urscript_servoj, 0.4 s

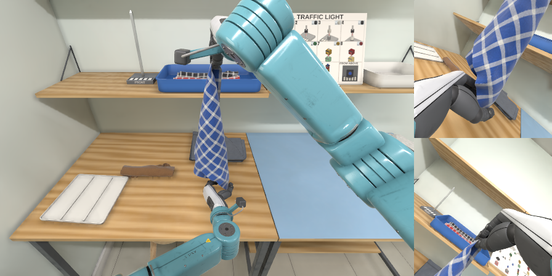R joints 86 8 -48 100 10 -92 52, 597 -19 1337, 66 10 -75, 75 0 66, 0, tips 13 41 125, 20 49 125, 4 48 125. L joints 39 -7 -66 61 -52 -63 172, 599 -63 925, 81 -52 -27, -54 -84 -1, 24, tips 15 -26 124, 21 -64 126, 4 -66 126. Torso joints 359. Base. Head 0 34. Camera 139 0 1433, 83 0 -56, 0 -100 0
servoj([1.5001, 0.1425, -0.8374, 1.7445, 0.1818, -1.6011, 0.9148]) # right
rq_move(255) # right
set_thumb([0.013, 0.041, 0.125]) # right
set_index([0.020, 0.049, 0.125]) # right
set_middle([0.004, 0.048, 0.125]) # right
servoj([0.6815, -0.1184, -1.1439, 1.0666, -0.9036, -1.1058, 3.0001]) # left
rq_move(191) # left
set_thumb([0.015, -0.026, 0.124]) # left
set_index([0.021, -0.064, 0.126]) # left
set_middle([0.004, -0.066, 0.126]) # left
set_torso([0.359])
set_base([0.000, 0.000, 0.0000])
set_head([0.0007, 0.5996])

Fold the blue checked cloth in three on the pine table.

set_thumb([0.016, 0.058, 0.119]) # right
set_index([0.020, 0.040, 0.121]) # right
set_middle([0.004, 0.044, 0.123]) # right
rq_move(237) # left
set_thumb([0.016, -0.038, 0.122]) # left
set_index([0.021, -0.054, 0.123]) # left
set_middle([0.004, -0.061, 0.124]) # left
set_head([0.0028, 0.5999])
